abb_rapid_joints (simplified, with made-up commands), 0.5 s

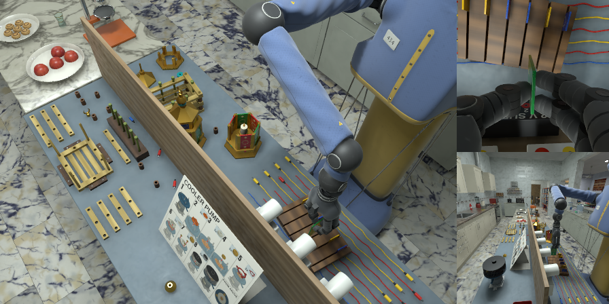R joints 102 -3 -107 92 -68 11 94, 668 264 1040, 0 6 -100, -4 100 6, 0, tips 0 -11 176, 15 10 178, -15 10 177. Torso joints 813. Base. Camera 1185 537 2202, -30 -47 -83, -85 53 0
MoveAbsJ [101.9,-3.2,-107.2,92.2,-68.2,10.5,93.5], v10, fine, tool0;
g_MoveTo 0.0;
Set_thumb [0.0,-11.4,176.0];
Set_index [15.2,9.8,177.8];
Set_middle [-15.2,10.5,177.5];
Set_torso [813.2];
Set_base [0.0,0.0,0.0];

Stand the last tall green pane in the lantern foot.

MoveAbsJ [106.5,10.7,-111.1,105.2,-65.6,12.6,64.9], v400, fine, tool0;
Set_thumb [0.0,-1.3,170.8];
Set_index [15.2,1.5,174.4];
Set_middle [-15.2,1.8,173.9];
Set_base [-0.1,0.1,0.0];
